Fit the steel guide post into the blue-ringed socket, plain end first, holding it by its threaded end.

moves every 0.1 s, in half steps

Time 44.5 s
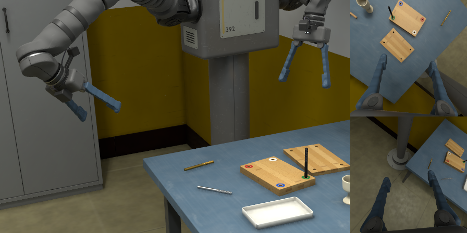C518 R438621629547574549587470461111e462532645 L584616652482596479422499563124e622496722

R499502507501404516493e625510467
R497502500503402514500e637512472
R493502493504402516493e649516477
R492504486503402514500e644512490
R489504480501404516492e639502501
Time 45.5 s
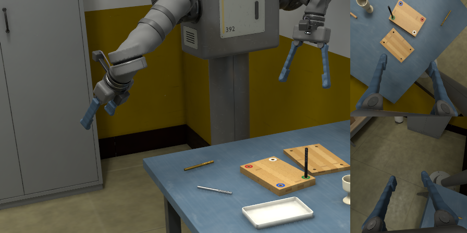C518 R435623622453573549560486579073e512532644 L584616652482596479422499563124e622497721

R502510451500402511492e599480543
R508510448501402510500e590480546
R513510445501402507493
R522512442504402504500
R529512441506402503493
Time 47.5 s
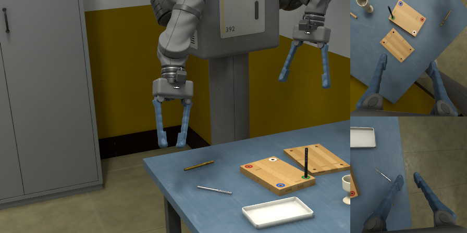C518 R487634589494589456409476465032e523511661 L584616652482596479422499563124e622496722

R626572497541432507500e591600484
R622582501542436509500
R615588502544440510500
R596592504541446510500
R571590503537456509500e526610472
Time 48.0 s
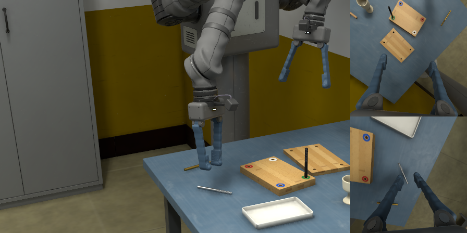C518 R514650589503599486439490421032e538532657 L584616652482596479422499563124e622496722

R542578503528468506500e514598475
R520558500518480504500
R507538501511488503500
hold
hold
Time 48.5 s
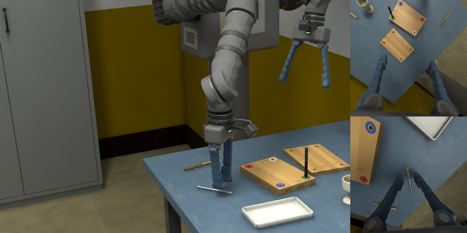C518 R519662589500600500452500412032e540547653 L584616652482596479422499563124e622496722

R500502500
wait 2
R500504500500500500497
R500508500
R500512500500500500493
R499514501
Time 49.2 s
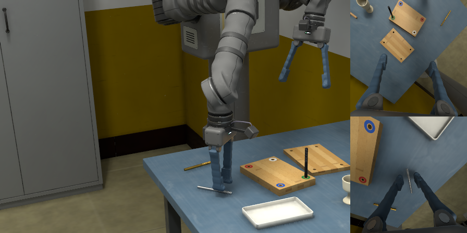C518 R519663589500600500452500412032e540548653 L584616652482596479422499563124e622497722

R499514501500500500489
R499514501
R500514500
R500514500
R500514500
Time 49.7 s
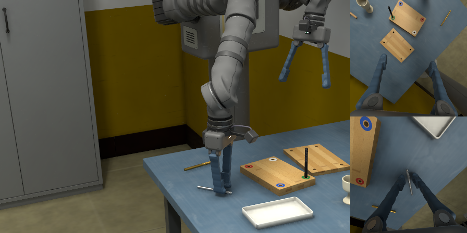C518 R519666590500600500452500412021e540550652 L584616652482596479422499563124e622497722

R500512500
R500510500
R500508500
R500506500
R500506500
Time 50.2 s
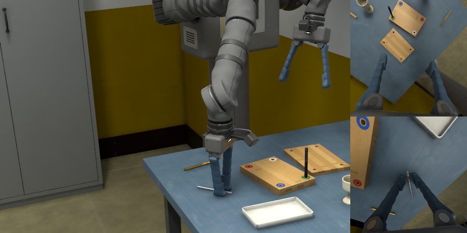C518 R519668590500600500452500412021e540551652 L584616652482596479422499563124e622496722

R500506500
R500510500
R500500500
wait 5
R500506500
R500510500500500500480e504512501
Re504514501
R500512500
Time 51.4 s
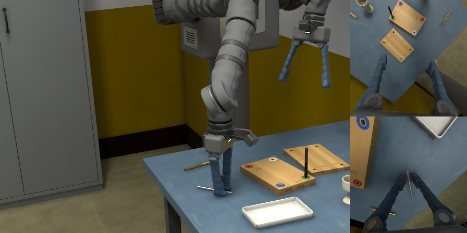C518 R519668590500600500452500412021e540552652 L584616652482596479422499563124e622497722

hold
hold
hold
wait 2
R500494500
R500476500
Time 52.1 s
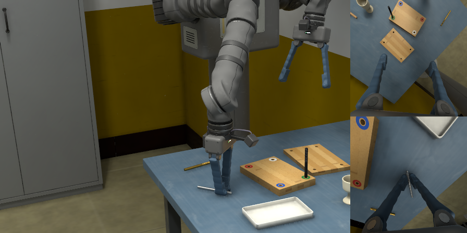C518 R519668590500600500452500412006e540552652 L584616652482596479422499563124e622497722

R503450500499500499500
R506426500499500493500
R513416499497496480500
R517418497498492463500e462426495
R524426499495488449500e448436487
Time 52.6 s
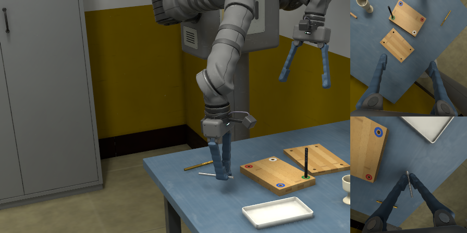C518 R520656589508600499454503411006e539542654 L584616652482596479422499563124e622497722

R530434496491486442500e444452480
R535444496488484439500e444468477
R540450495486486438500e445484475
R545454495486486438500e449498474
R547458493485488439500e452510471
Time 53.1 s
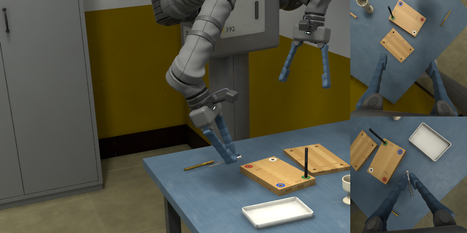C518 R526645589543590495465512407006e529535650 L584616652482596479422499563124e622497722

R550464493484488440500e456520473
R551470495484488443500e461528471
R551474495482490445500e465538473
R551476495484492446500e469542474
R550482496483492449500e471546476
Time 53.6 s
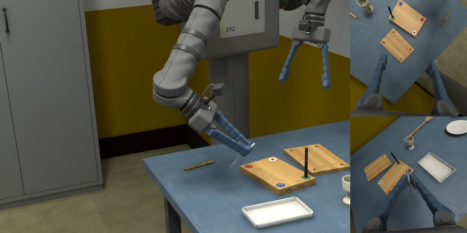C518 R537638588577563491478513403006e522541645 L584616652482596479422499563124e622497722

R548484495485494450500e469548477
R545488498485494453500e469550477
R544490496485496456500e472552480
R541490496483496457500e476556481
R538494496485498459500e486566486
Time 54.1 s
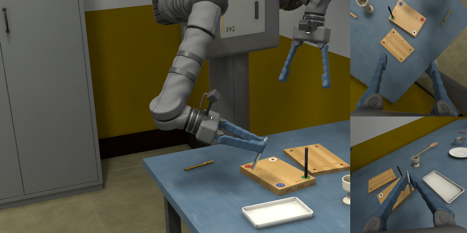C518 R547635587593535489486508401006e517551641 L584616652482596479422499563124e622496722

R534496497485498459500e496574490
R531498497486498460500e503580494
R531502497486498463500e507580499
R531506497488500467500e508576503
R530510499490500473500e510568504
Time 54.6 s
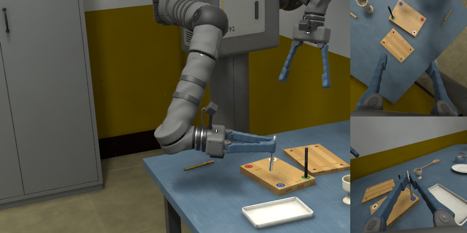C518 R553635586599511489489503401006e517566640 L584616652482596479422499563124e622496722

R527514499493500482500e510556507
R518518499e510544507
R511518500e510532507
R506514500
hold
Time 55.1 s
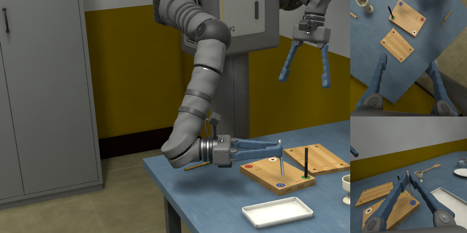C518 R557638586599500489489500401006e519575641 L584616652482596479422499563124e622496722

R500502500500502500500
hold
hold
hold
R501508499501500504500
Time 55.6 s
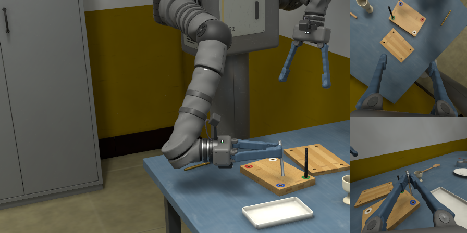C518 R557638586599500488488500401006e520575641 L584616652482596479422499563124e622497722

R501514499500500508500
R500520500500500514500
R500520500500500514500
R500518500500500511500
R500514500
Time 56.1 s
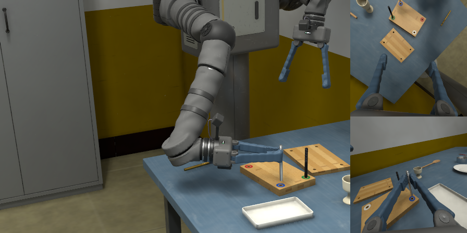C518 R557642586599508488488499401006e522575642 L584616652482596479422499563124e622497722

R500512500
R501510501
hold
hold
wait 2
R499502501
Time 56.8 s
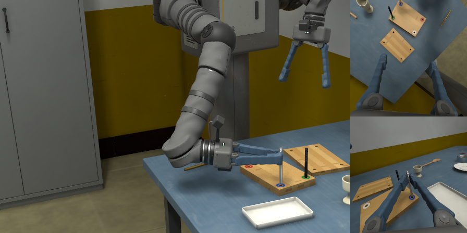C518 R557643586599509488488499401006e523577642 L584616652482596479422499563124e622497722

R499504501
hold
R499504501
hold
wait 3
R500502500
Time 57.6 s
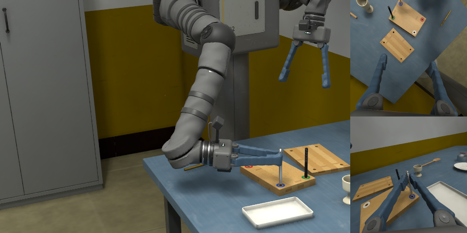C518 R557644587599508488488499401006e522577642 L584616652482596479422499563124e622497722

R501504499
hold
R500504500
R500504500
hold
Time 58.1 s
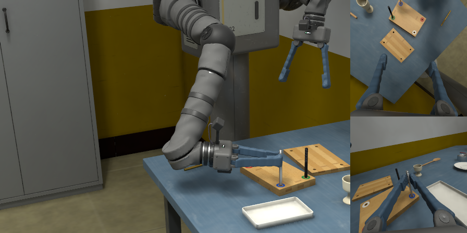C518 R557645587599509488488499401006e522578642 L584616652482596479422499563124e622497722

R500504500
R500504500
R500504500
R500504500
R500506500
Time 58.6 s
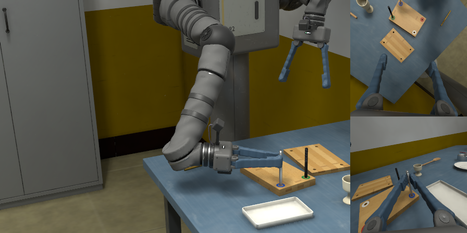C518 R557646587599509488488499401006e522578642 L584616652482596479422499563124e622497722

R500508500
R500510500
R500510500e506516506
R500510500e508518506
R500510500e510518507
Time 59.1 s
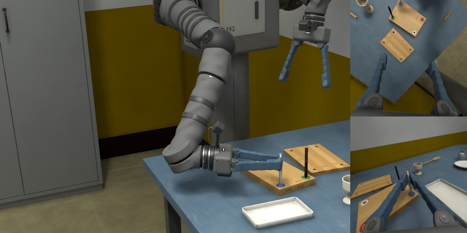C518 R557648587599509488488499401006e522581643 L584616652482596479422499563124e622497722

R500508500
R501508501
R501506501
R500506500
R500506500
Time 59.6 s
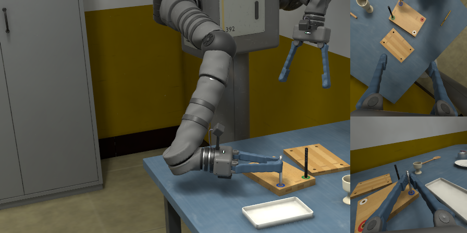C518 R557649587599508488488499401006e523583644 L584616652482596479422499563124e622496722

R500506500
R500500500
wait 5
R500500500500500500522
hold
hold
R500500500501500501500
hold
hold
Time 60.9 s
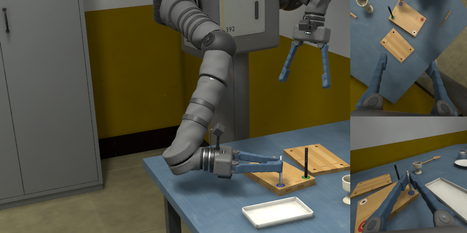C518 R557649587599509488488499401006e523583644 L584616652482596479422499563124e622497722

hold
hold
hold
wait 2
R492500500
R480498503
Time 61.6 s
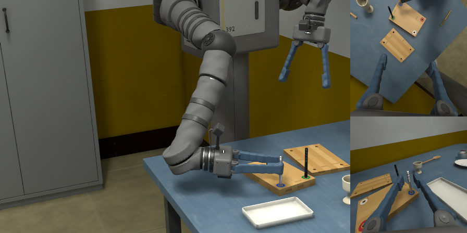C518 R557649587599509488488499401028e523583644 L584616652482596479422499563124e622497722

R458488505500500503500
R441474508500500506500
R435460508503500517500
R439452509504498527525
R450442507505498537500
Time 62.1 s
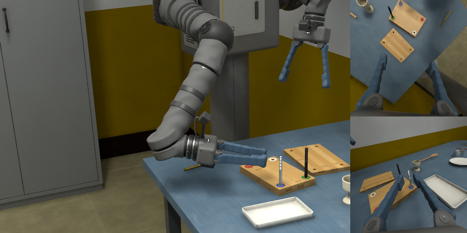C518 R546643588598519488488499401028e521575642 L584616652482596479422499563124e622497722

R460432505505498540540
R467424504504498538540
R475418503504498530540
R482428501503500520540
R489444500501500510538
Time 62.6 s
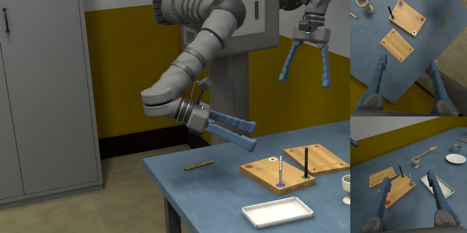C518 R540628589591540489488499401117e530559645 L584616652482596479422499563124e622497722

R496466501
hold
hold
hold
hold
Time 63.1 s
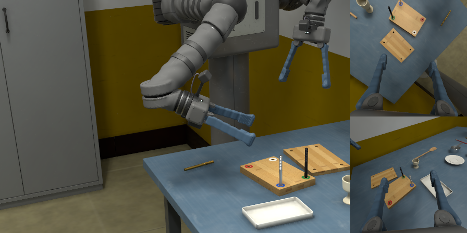C518 R540625589591540489488499401124e531555646 L584616652482596479422499563124e622497722

hold
hold
hold
hold
hold
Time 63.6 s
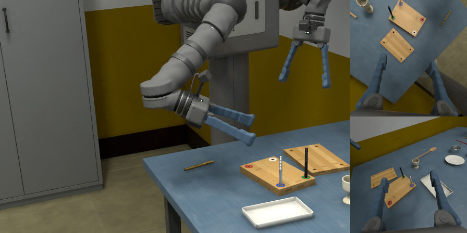C518 R540625589591540489489499401124e531555646 L584616652482596479422499563124e622496722

done
